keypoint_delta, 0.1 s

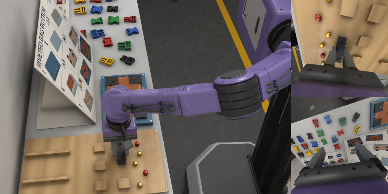R -140 744 1304, 0 100 0, 4 0 -100, 94. L -66 971 740, 0 100 0, -99 0 -11, 25. Base. Camera 1848, 1 71 70, 100 -1 0

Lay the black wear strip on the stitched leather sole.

R500500500 L500496500525500503475500497 B500500500
